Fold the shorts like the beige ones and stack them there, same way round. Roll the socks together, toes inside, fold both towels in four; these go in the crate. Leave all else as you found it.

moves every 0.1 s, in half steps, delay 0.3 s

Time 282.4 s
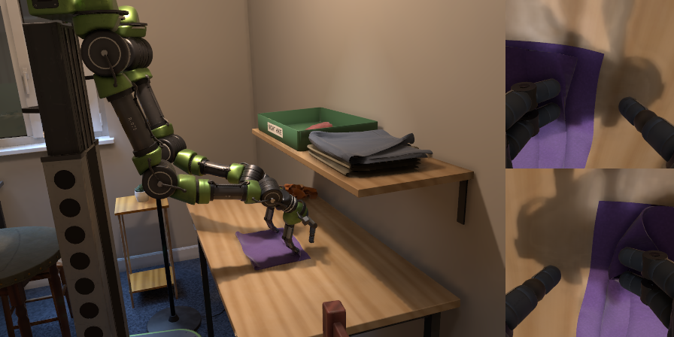C516 R531661580519598505413520455050t500466645i512533647m488533647e424587549 L518661622519598506592480535050t500534646i512467646m488467647e413585642

hold
R507496504 L505498503
R515494506 L516496505
R525492508 L524494507
R530492508 L529492510
R533490510 L532490509
R535490511 L533488510
R533488510 L532486509
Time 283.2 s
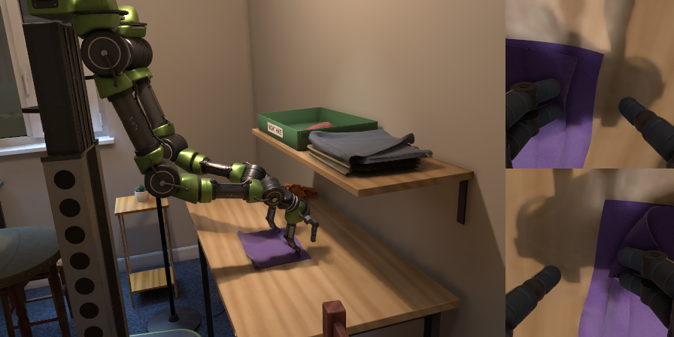C516 R533660580519598505413520455050t500466645i512533647m488533647e426586550 L520660622519598506592480535050t500534646i512467646m488467647e415585642

R532488509 L529484510
R527486509 L525484508
R524486507 L521484508
R513490505 L513490505
hold
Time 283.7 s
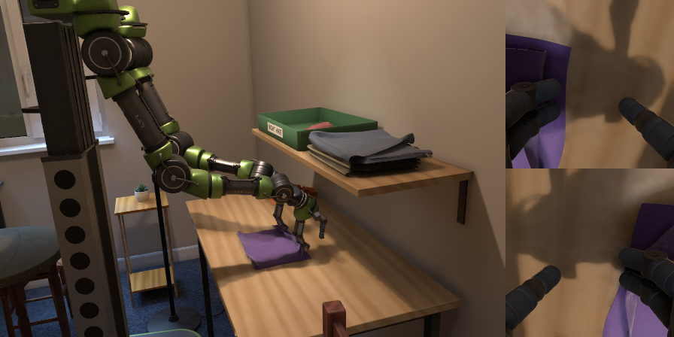C516 R541658582519598505413520455050t500466645i512533647m488533647e434584552 L527658624519598505592480535050t500534646i512467646m488467647e421582641

hold
hold
hold
hold
R500500500
hold
